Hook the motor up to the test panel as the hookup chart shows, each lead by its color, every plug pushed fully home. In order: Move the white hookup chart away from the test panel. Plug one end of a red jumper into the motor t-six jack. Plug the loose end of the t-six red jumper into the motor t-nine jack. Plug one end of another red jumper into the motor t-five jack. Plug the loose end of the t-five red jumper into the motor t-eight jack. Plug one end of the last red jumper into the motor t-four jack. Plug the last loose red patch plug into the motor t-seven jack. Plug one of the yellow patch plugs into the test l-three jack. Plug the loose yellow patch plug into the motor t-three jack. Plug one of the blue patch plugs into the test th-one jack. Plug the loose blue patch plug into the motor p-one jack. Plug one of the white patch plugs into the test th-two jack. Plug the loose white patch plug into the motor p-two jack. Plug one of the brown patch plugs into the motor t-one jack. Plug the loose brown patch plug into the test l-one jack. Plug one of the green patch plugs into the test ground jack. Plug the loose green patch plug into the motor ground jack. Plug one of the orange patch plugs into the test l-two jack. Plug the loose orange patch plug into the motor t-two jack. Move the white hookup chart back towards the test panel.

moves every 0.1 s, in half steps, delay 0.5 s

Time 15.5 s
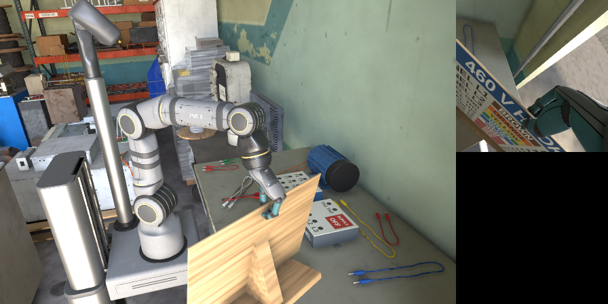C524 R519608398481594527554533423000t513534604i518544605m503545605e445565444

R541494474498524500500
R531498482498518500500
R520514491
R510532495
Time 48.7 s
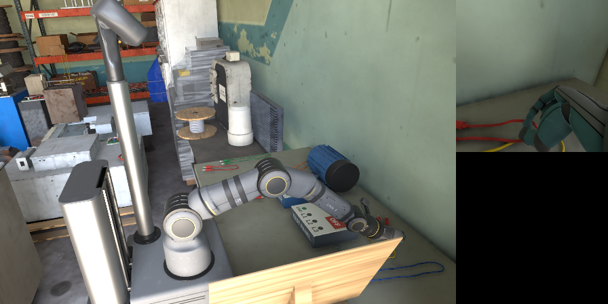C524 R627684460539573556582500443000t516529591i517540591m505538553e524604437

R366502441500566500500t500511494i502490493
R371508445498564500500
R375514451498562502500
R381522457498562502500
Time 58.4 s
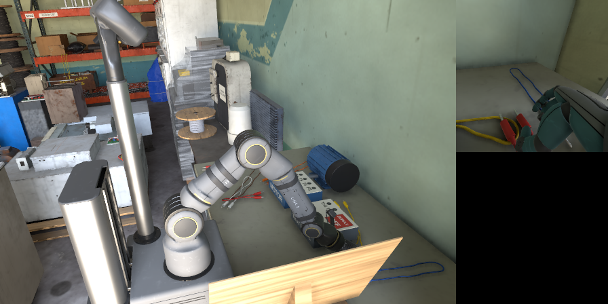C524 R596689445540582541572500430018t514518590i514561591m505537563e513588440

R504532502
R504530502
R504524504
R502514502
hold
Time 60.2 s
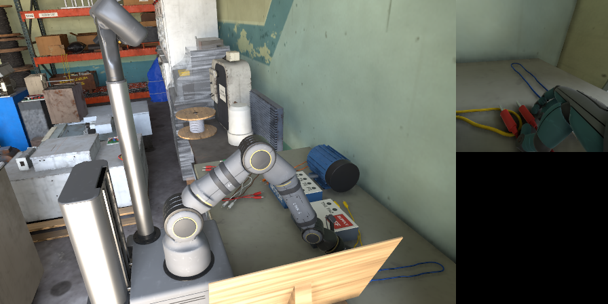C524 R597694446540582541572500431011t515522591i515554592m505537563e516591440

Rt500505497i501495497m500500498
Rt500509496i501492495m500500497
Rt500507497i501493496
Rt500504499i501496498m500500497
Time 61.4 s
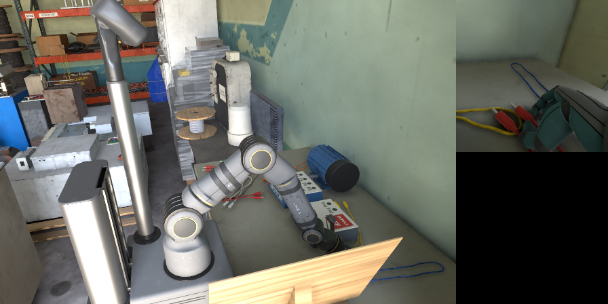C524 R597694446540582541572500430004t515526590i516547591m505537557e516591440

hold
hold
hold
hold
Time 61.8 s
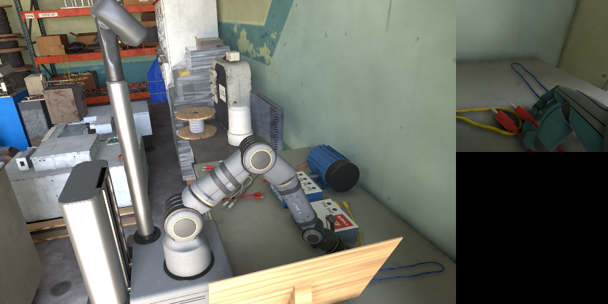C524 R597694446540582541572500430004t515526590i516547591m506537555e516591440

hold
hold
hold
hold
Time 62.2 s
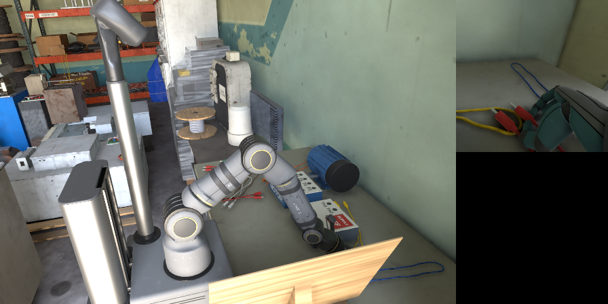C524 R597694446540582541572500430003t515526590i516547592m506537554e516591440

hold
hold
hold
hold
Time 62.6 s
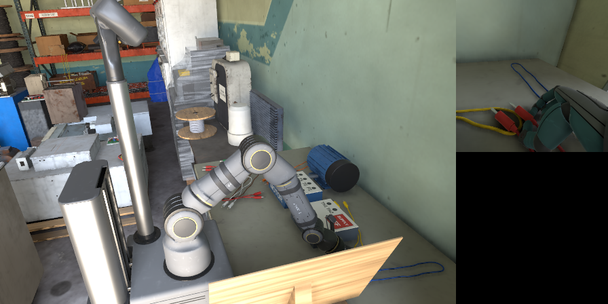C524 R597694446540582541572500430003t515526590i516547592m506537554e516591440

R500492500t501506498i501494497
R500480500t501509496i502491495
R498458500498498502500t501511495i502489494
R496434500496494504500m500501499
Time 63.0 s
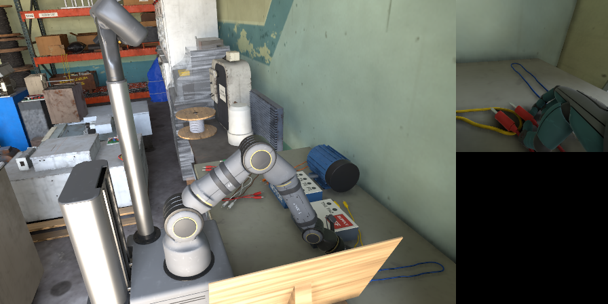C524 R597694446540582541572500430003t515526590i516547592m506537554e516591440

R490402501490486507500t502511496i500489494
R482376499485474511500i502489493
R472352502477462515500t502512495
R464336502469452520500t502514493i503486491
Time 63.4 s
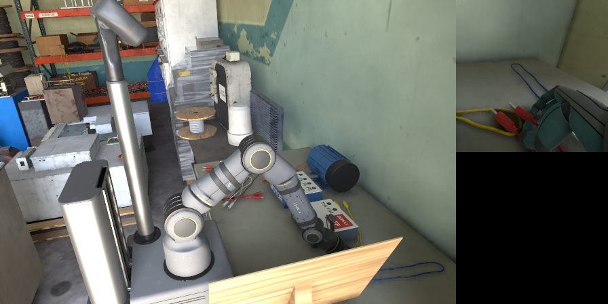C524 R597693446540582541572500431002t515527590i518547592m506537554e515590440

R458326506465446522500t503516491i504484489
R453324511461444520500t503518490i504483487
R443334519459442518500t504520488i504481485
R434350534455442515500t504521487i505480484
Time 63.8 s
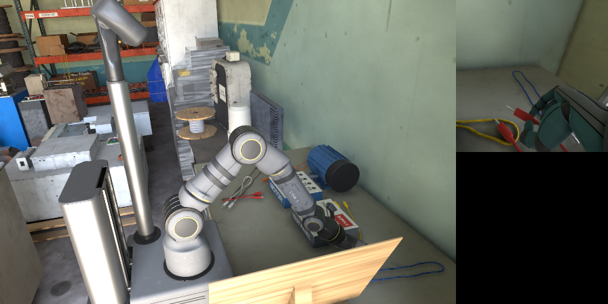C524 R595679446534585540577499436002t514527590i515546592m506538553e505579440

R419382559453442513500
R407412583452442509500
R396442608452442505500
R387460625454442499500
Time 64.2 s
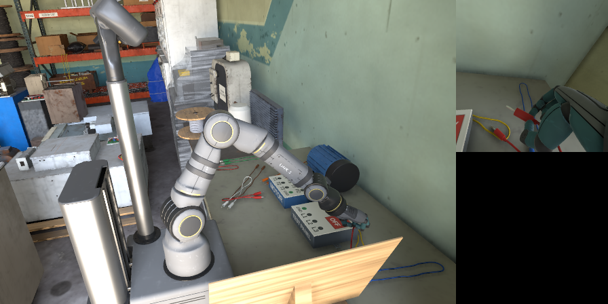C524 R588654447515594530592498460002t513528589i516546592m506538553e487570440

R381472635454442495500
R380476641453442491500
R378478643455444488500
R376480643457444484500
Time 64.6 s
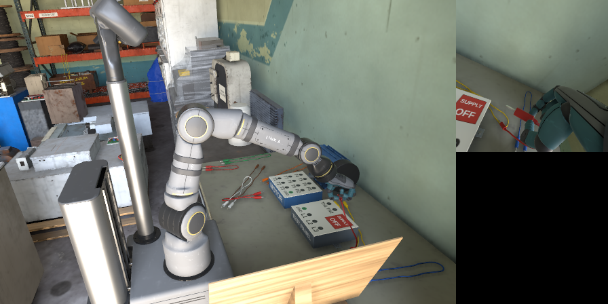C524 R576636456503599510599498490001t513528590i516546592m506538553e474565434

R374480643459444482500
R374480641459442480500
R374482641461442476500
R374482639462442474500
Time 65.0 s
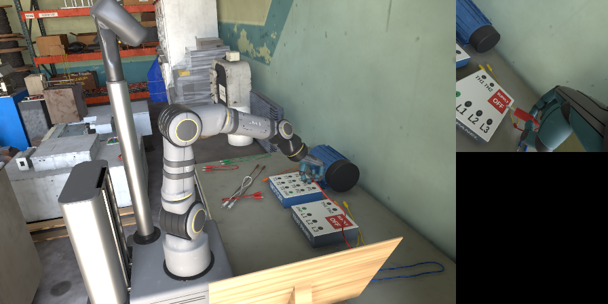C524 R558632475506599487598497520001t513528590i516546592m506538553e469564429

R372484637466444472500
R373484635470444470500
R377488633472444468500
R387494627476446467500
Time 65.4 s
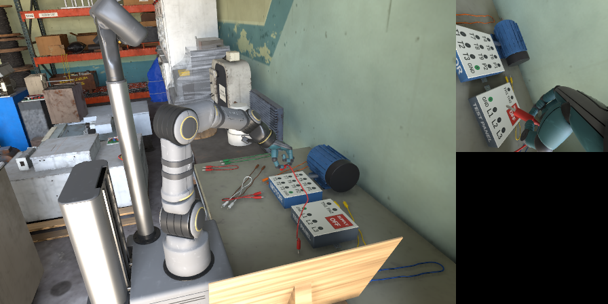C524 R540629496521593469587496549001t513528590i516546592m506538553e468564432

R418512611480454471500
R455532593487464475500
R508558568491476482500
R553578547
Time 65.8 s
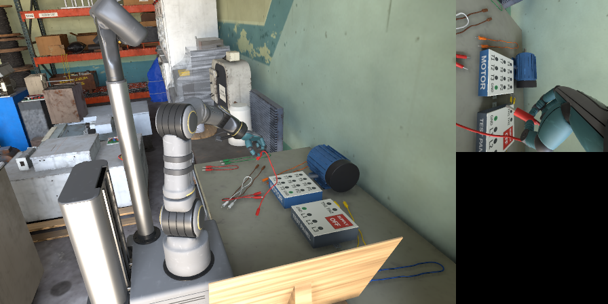C524 R522626517545581463569496573001t513528590i516546592m506538553e467566442

R590590531498492496500
R613592522
R625590519502498500500
R633586519
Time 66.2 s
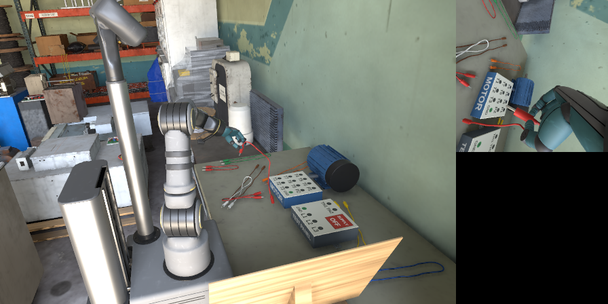C524 R510628534564569467549495587001t513528590i516546592m506538553e466569452

R635582518
R635576518e544556564
R635568516
R631560517
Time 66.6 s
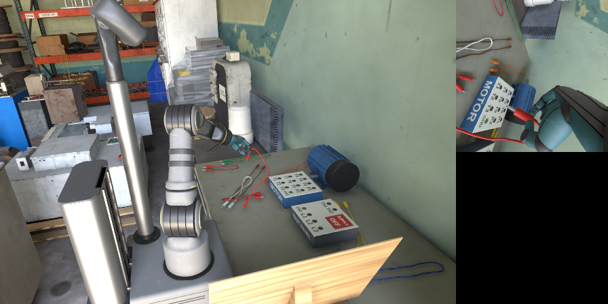C524 R522640540568566469545496589001t513528590i516546592m506538553e469573462

R629552515
R625546515
R621540515
R613532516
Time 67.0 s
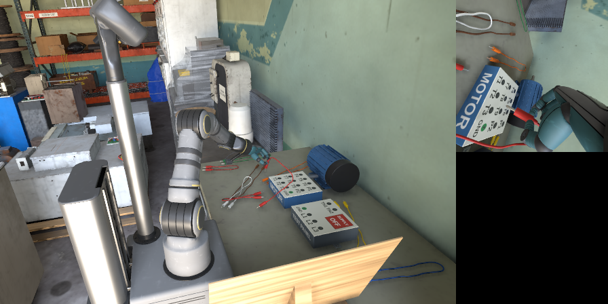C524 R541653543568567469545495589001t513528590i516546592m506538553e476581472

R605522514
R597516511
R589512509
R577512508
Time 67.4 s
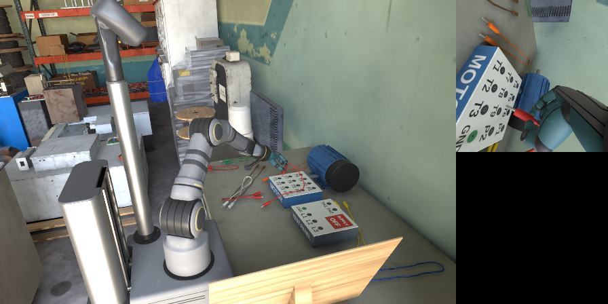C524 R560661546568567469545495589001t513528590i516546592m506538553e484591478

R558512507
R542510504t505521487
R526506501
hold
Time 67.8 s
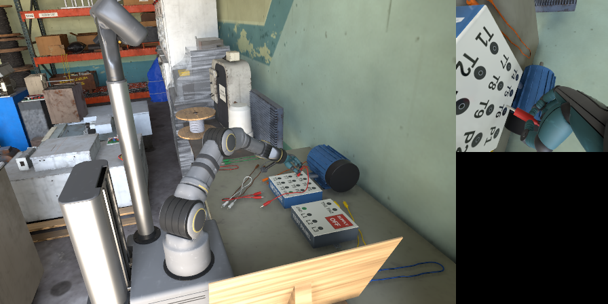C524 R575665549568567469545495589001t513528590i516546592m506538553e494601480

hold
R502500498
hold
hold
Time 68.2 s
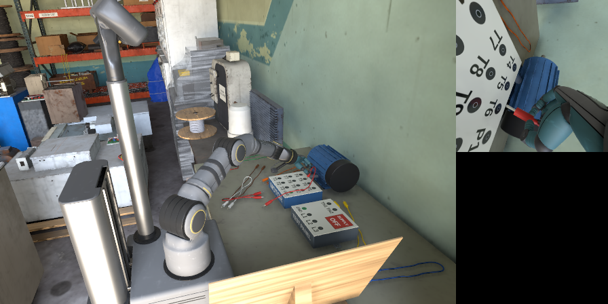C524 R584667550568567469545495589001t513528590i516546592m506538553e499608480

R500504494
R501508490
R501510488
R501510486
hold
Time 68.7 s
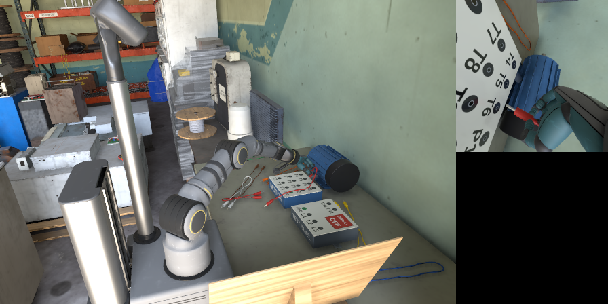C524 R585667550568567470545495589001t514528590i516546592m506538553e499609480

R500504492
hold
hold
hold
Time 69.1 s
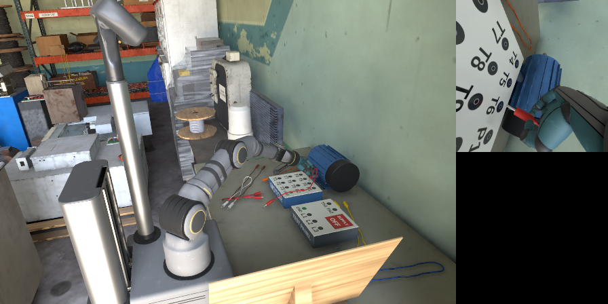C524 R585669549568567470545495589001t514528590i516546592m506538553e499608480

R502502498
R502504498
R502506498
R500506498
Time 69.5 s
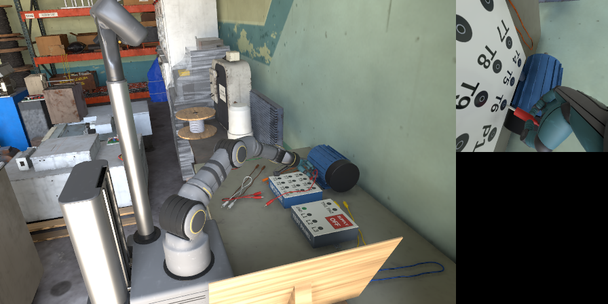C524 R585669548568567470545495589001t514528590i516546592m506538553e499608480

R500506498
R498506498
R494506502
R488506505
R484504509
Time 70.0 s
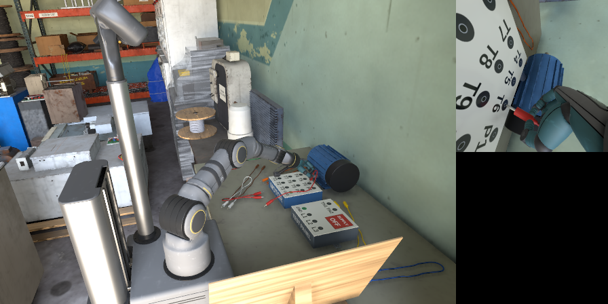C524 R585670548568567470545495589001t514528590i516546592m506538553e499608480

R482504509
R486504507
hold
hold
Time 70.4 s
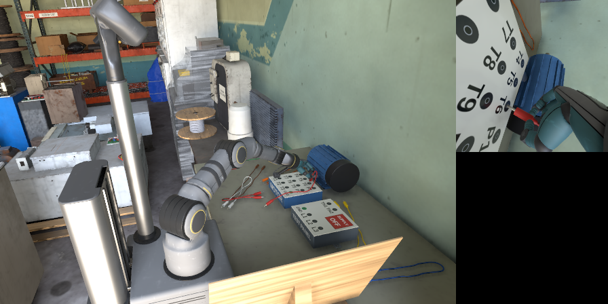C524 R585671548568567470545495589001t514528590i515547592m506538553e498609481

hold
R498502500
hold
hold
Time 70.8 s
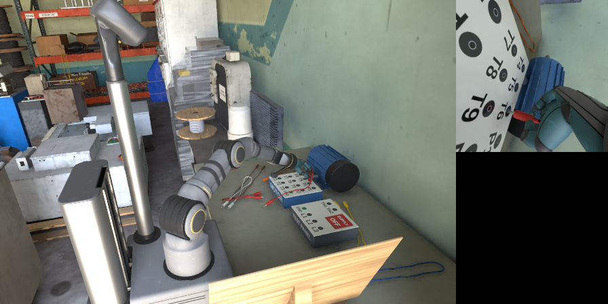C524 R583672550568567470545495589001t513528590i515547592m506538553e497609482

R500502500
R500508498
R500514498
R500522498
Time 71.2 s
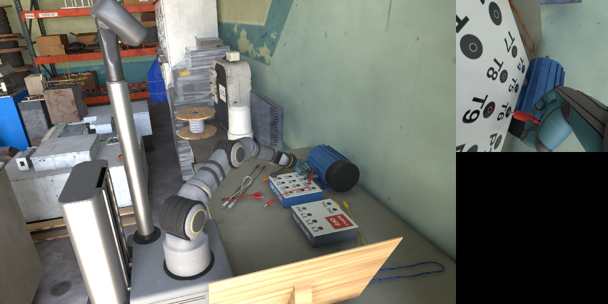C524 R583672550568567470545495589001t513528590i515547592m506538553e497609482

R500530498
R500530498
R498532498
R498534498
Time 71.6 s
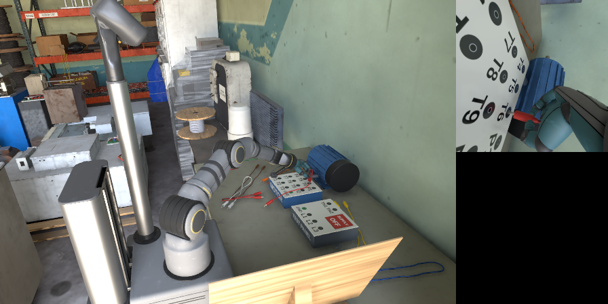C524 R583672550568566470545495589001t513529590i515547592m506538553e497609482

R498534496
hold
hold
R500518498
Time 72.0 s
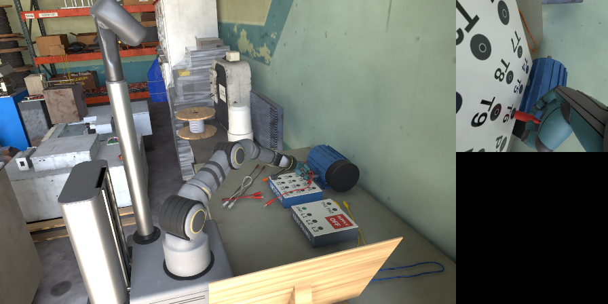C524 R583674550569566470545494589001t512529589i515547592m506538553e497611482

R500510500
R500508500
hold
hold
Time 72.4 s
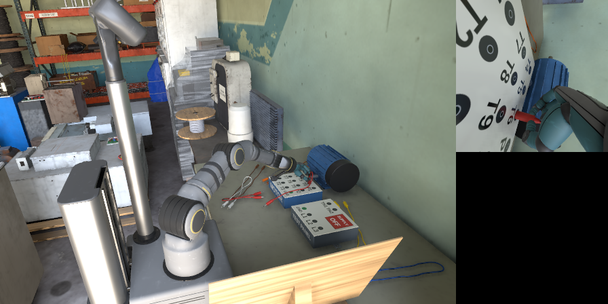C524 R583675550569566470545493589001t511529589i515547592m506538553e497612483

hold
hold
R500504500t503511495i503488493
R500498500t499500500i500499500
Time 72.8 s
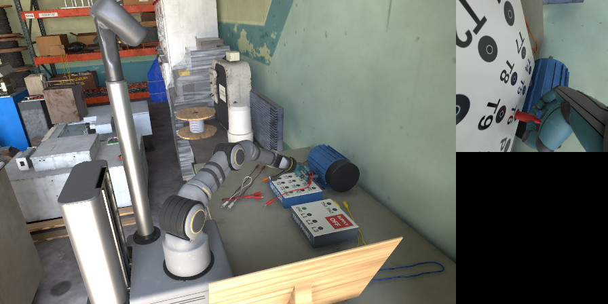C524 R583675550568567470545494589001t511529589i515547592m506538553e497612483

Rt500499500i500501500
R502498498t501499500i500502500
Rt501498499i500502499
Rt501497500i500502500
R496498500t501491501i499510499m500499503
R490496503t501487501i498512499m500500505
R480482507t502492501i499509499m500500505
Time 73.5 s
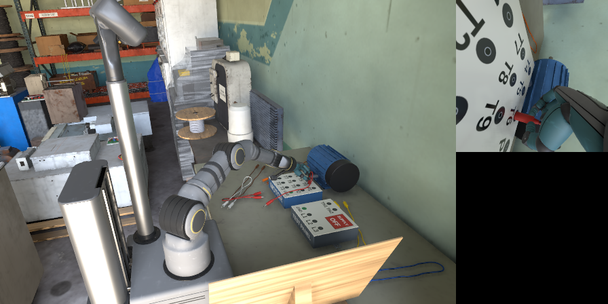C524 R582675550568567470545495589004t511527590i515549593m506538553e497611482

R470464510t501498500m500500505
R463442510500500502500t501502500m500499504
R458422508502500506500t501502500m500499504
R456404496507502516500
R455390483511502525500
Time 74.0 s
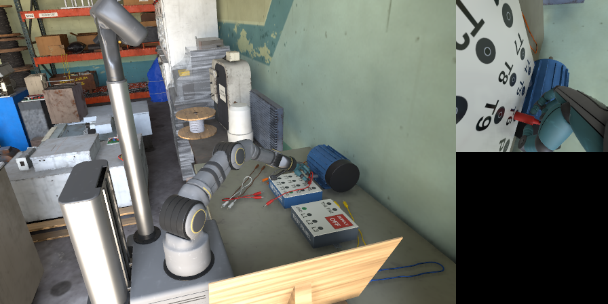C524 R582675550568567470545495589018t512517590i514559592m506537557e497610483

R451384455516504537500
R446388431521504547500
R435410406525504555500
R426440388527504559500
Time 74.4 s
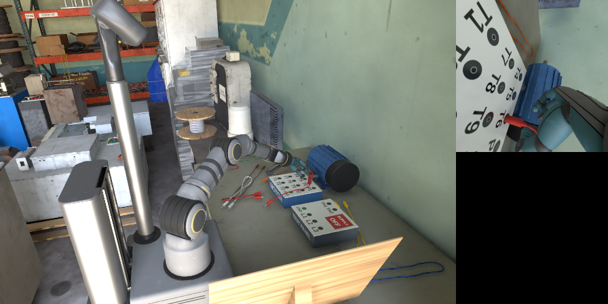C524 R576667552567568470545495589019t513517590i514561591m505537562e494603481

R421484380527506561500
R423526382527506561500
R434570398527508559500
R447600413527508557500
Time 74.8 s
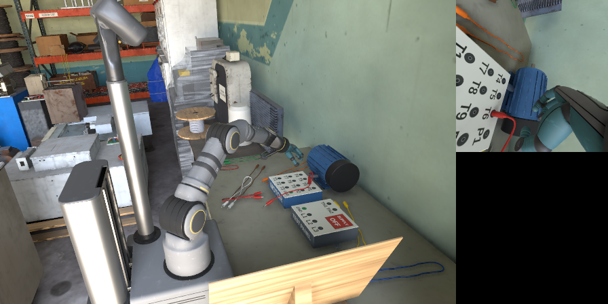C524 R569651546553581475547496588018t514518590i514561591m505537562e494586468

R462610432525508549500
R475606449520506539500
R484582467513504525500
R491558480509502516500
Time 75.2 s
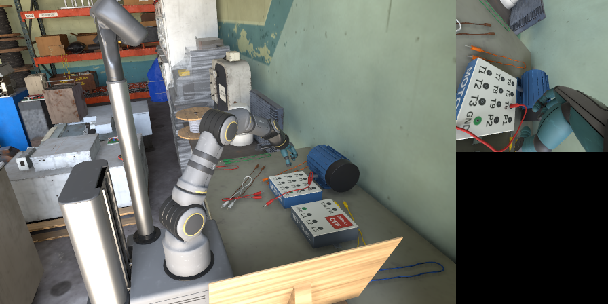C524 R556649530526596488550498586018t514518590i514561591m505537562e492574450

R495534490
hold
hold
hold
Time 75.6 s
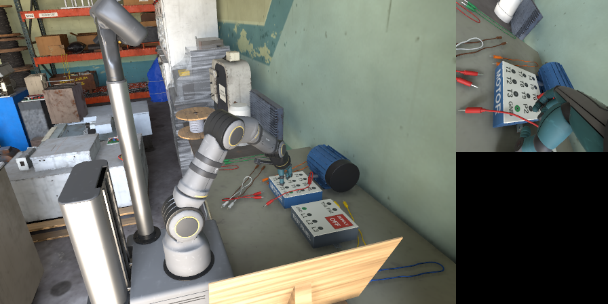C524 R550663521504600498553500585018t514518590i514561591m505537562e497575444

hold
hold
hold
R500506500500494502500
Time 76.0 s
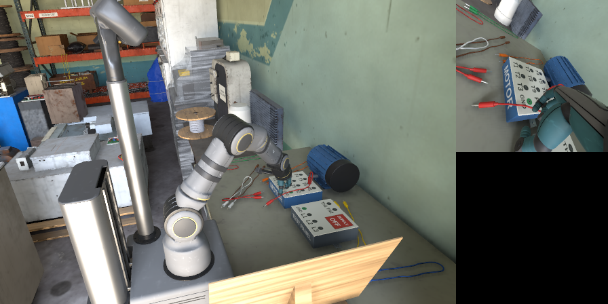C524 R548670519497600502554500584018t514518590i514561591m505537562e502578442

R498514502500486502500
R492524508502470504500
R487530519504456506500
R478536533505442510500
R471538546505432512500
R465540554505424514500
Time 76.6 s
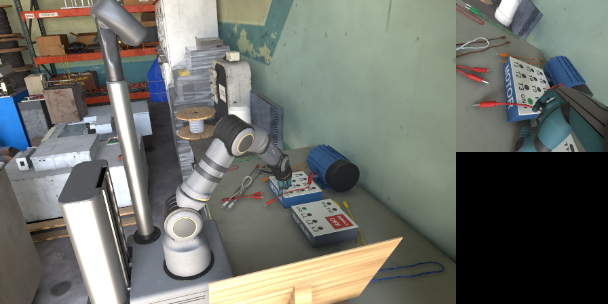C524 R548671519496600502552500585018t514518590i514561591m505537562e503578441

R463540556503422514500
R467540548503426512500
R472540540501434512500
R479536527500448508500
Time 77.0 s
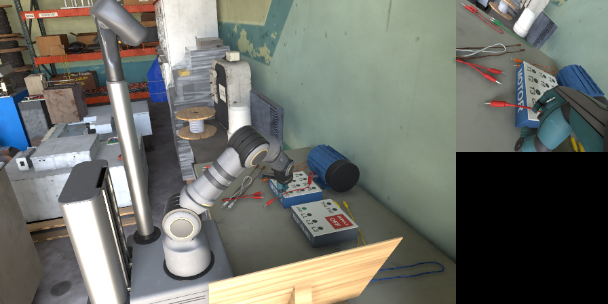C524 R545677523492600501528501596018t514518590i514561591m505537562e515588437

R487528515500462506500
R492518506
hold
R500504500500496502500
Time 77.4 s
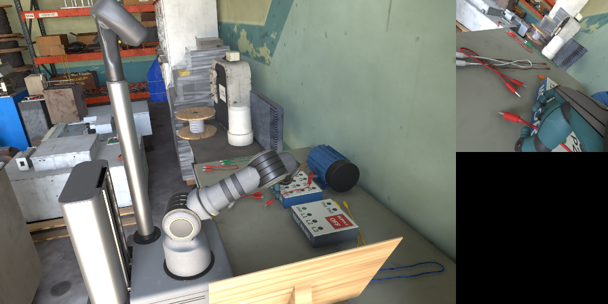C524 R540682530486599498494501600018t514518590i514561591m505537562e523602438

hold
hold
hold
R500496496502508492500
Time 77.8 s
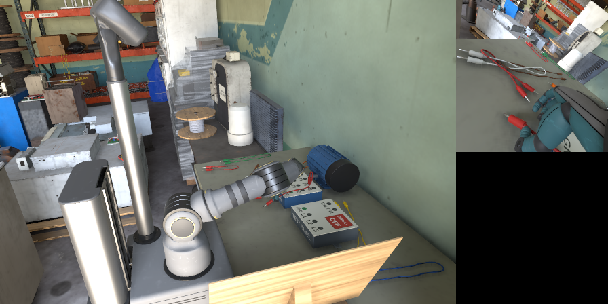C524 R538686533484599495474500596018t514518590i514561591m505537562e526613443

R500494492503518486500
R499492488505532474500
R497494486506540468500
R497504488504536472500
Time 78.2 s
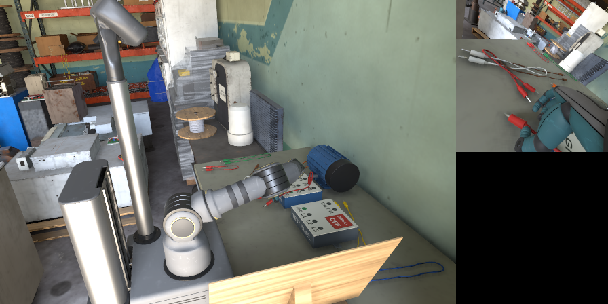C524 R538687533483598495473500596018t514518590i514561591m505537562e526614443

R497514490505526480500
R498520492501514488500
R498520496
hold
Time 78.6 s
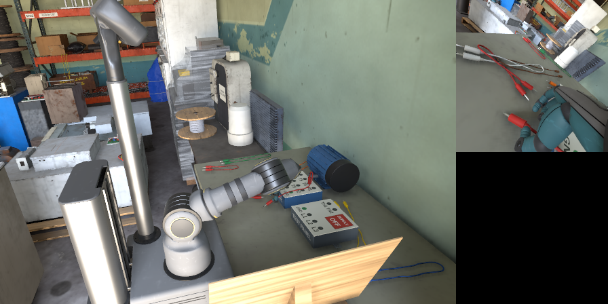C524 R538686532493600498485501599018t514518590i514561591m505537562e524606441

hold
hold
R500500498
hold
